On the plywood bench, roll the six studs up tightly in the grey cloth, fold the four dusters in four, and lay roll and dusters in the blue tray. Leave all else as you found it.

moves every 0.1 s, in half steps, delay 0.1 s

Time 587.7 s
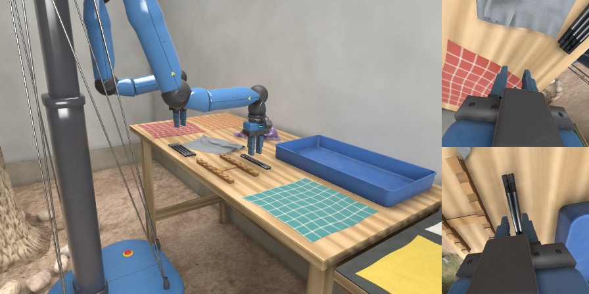C519 R538610552500600500584500554028e467545516 L455605630500600501440500420032e383549594

R483500512500494500500
R478500519500490500500
R471500524500488500500 L500500496
R464500527500486500500 L502500490
R456500530500482500500 L506502484500502500500
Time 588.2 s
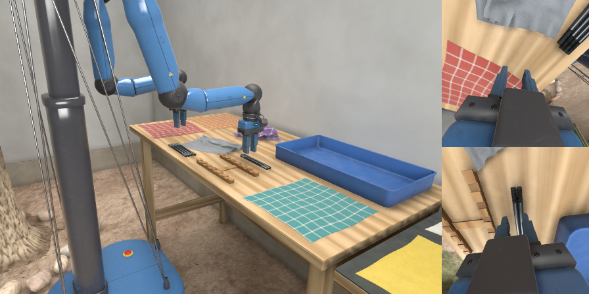C519 R532610557500600500579500561028e464546516 L455605630500600501440500420032e383549594

R455500533500482500503 L509504476500504500500
R454502533501482502500 L512506468500506500500
R452500536501480502500 L513506464500506500500
R452500534500480500500 L515508459498506501500
R454502533500482500500 L516508456498506501500
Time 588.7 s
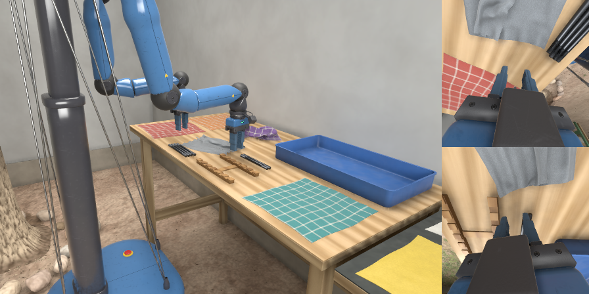C519 R519610566500600499567500574031e458547516 L458606622500600501436500423032e383549594

R455502533501484502500 L516508458499508498500
R459502531501484502500 L515510460499508498500
R466502526502486499500 L513510464
R470502522502488499500 L512510467500504500500
R476502515500492500500 L510510474500504500500
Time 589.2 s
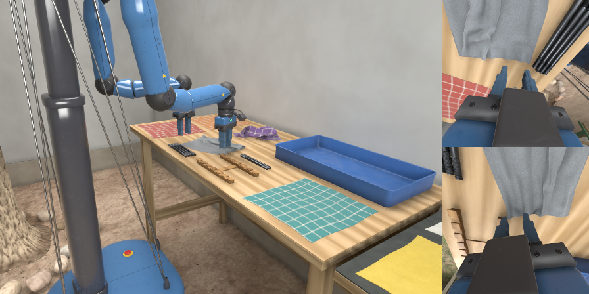C519 R508611574500600500555500584031e454548516 L462609611500600500432500427032e384549595

R485502511501494502500 L507510482
R492504506 L503512488
R495506502 L501514493
R496510502 L502514495
R498514501 L502516495
